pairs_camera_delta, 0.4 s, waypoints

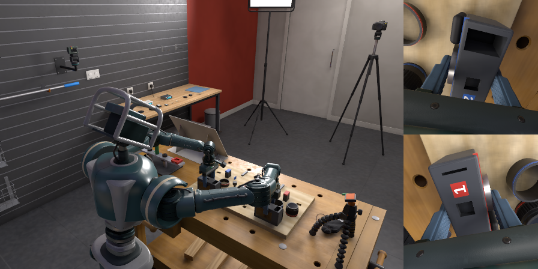R 320 352 1387, 2 92 40, 63 -32 71, 56. L 39 262 1596, 0 91 41, -63 32 -71, 56. Base. Camera 969, -1 -92 -40

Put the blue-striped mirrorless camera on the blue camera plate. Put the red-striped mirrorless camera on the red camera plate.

R: position x=+0 y=-33 z=-25 rotation rx=-0.1 ry=+0.3 rz=+0.2 grip=-10 | L: position x=+0 y=-33 z=-25 rotation rx=-0.2 ry=-0.1 rz=-0.1 grip=-10 | base forward=+0 left=+0 turn_left=+0.0
